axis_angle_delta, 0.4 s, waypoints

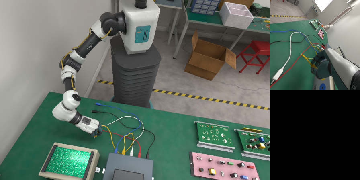R 457 -368 91, 22 9 -97, 39 90 18, 8, tips 15 36 123, 24 59 125, 5 58 124, -10 43 56, -22 42 51. Base. Camera 791 -306 870, -57 24 -78, 29 95 8

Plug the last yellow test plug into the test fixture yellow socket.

position: 1.0 0.6 -0.8; rotation: 0.06 -0.05 1.00 9.8; gripper: 0.0; thumb: 0.2 2.5 -1.1; index: -0.3 -1.2 -0.5; middle: 0.1 -1.3 -0.7; ring: 0.0 0.0 0.0; little: 0.1 -0.1 0.0
base: 0.0 0.0 0.0
